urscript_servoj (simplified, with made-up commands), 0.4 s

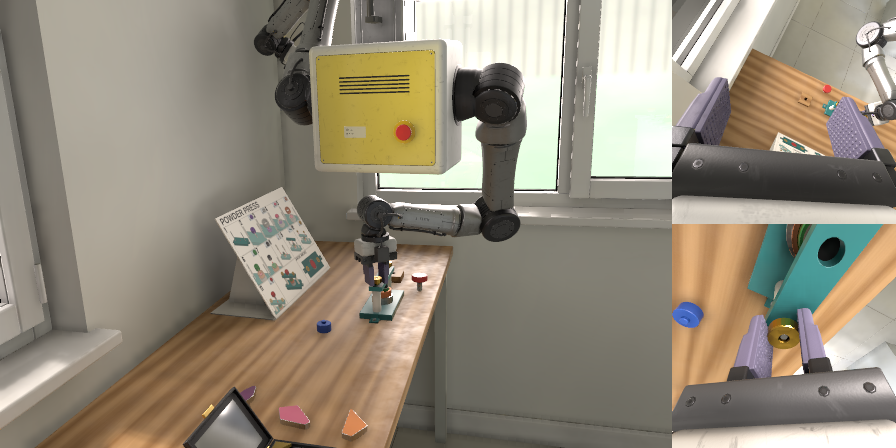R joints 34 0 -116 121 -149 102 84, 50 56 104, 0 0 -100, 69 -72 0, 27. L joints 150 -5 125 113 -111 -100 37, 419 361 616, 33 -75 -57, -91 -40 0, 94. Torso joints 535. Base. Camera -1312 -434 620, 89 39 -25, 39 -92 -4
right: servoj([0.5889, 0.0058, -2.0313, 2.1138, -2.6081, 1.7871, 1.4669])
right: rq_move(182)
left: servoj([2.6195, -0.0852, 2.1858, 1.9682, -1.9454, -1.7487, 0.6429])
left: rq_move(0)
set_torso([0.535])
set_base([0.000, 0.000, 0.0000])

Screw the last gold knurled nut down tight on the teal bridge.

right: servoj([0.5616, 0.0196, -2.0095, 2.1146, -2.6302, 1.8032, 2.3577])
right: rq_move(206)
